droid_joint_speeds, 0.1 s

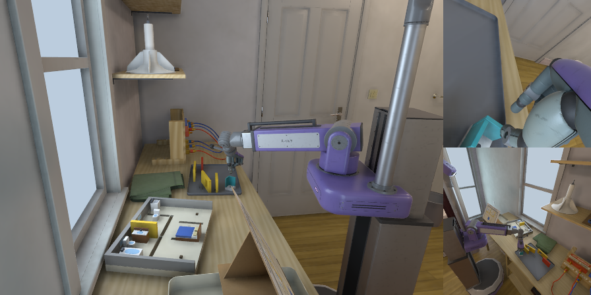R joints 23 80 30 -37 -82 95, 482 -308 906, 0 0 -100, -39 -92 0, 4, tips 15 31 122, 15 64 122, 6 37 87, -9 32 78, -18 32 70. Torso joints 692. Base. Camera 424 1068 1471, 8 -95 -30, -100 -9 1

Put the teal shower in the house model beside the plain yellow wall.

[0.00, -0.23, 0.024, -0.02, 0.18, 0.14, 0.95, 0.000, 0.000, 0.000, 0.000, 0.000, 0.000, 0.000, 0.000, 0.000, 0.000, 0.000, 0.000, 0.000, 0.000, 0.000, 0.001, 0.000, 0.000, 0.00]
